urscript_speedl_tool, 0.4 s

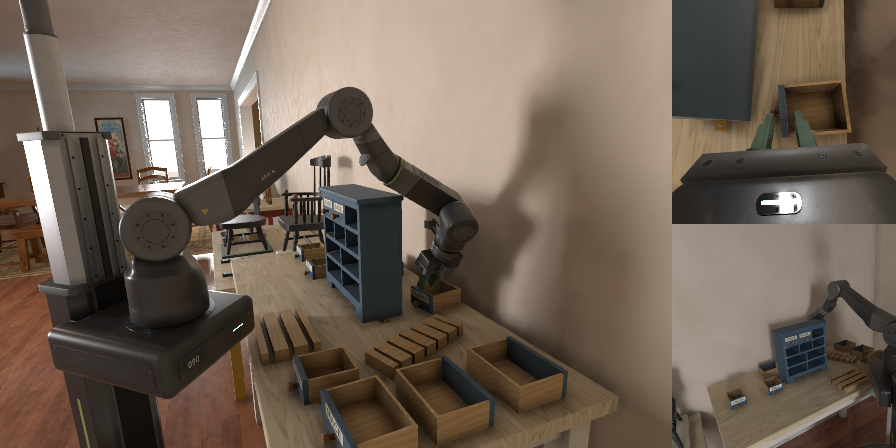R 235 390 958, -22 86 46, 90 1 43, 28. Base. Camera 1252, -1 21 98, 100 4 0

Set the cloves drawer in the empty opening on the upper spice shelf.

speedl(in_tool([-0.037, -0.004, 0.063, 0.00, -0.01, -0.03]), a=5)
rq_move(189)
set_base([0.000, 0.000, 0.000])
